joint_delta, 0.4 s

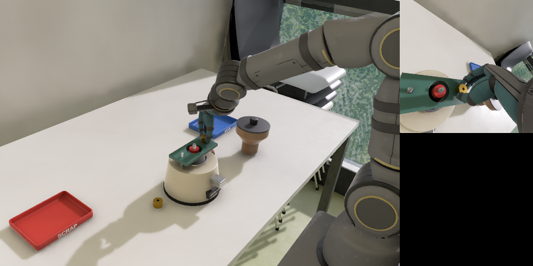R joints -3 1 -3 122 -41 35 70, 468 -53 874, 0 1 -100, 77 -64 -1, 15, tips 12 25 104, 20 54 105, 5 53 105. Torso joints 421. Base. Camera 27 594 1334, 50 -71 -50, -79 -61 6

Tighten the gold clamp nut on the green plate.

R439680507270543897962485t504516495i498489497m499492497 B500500500
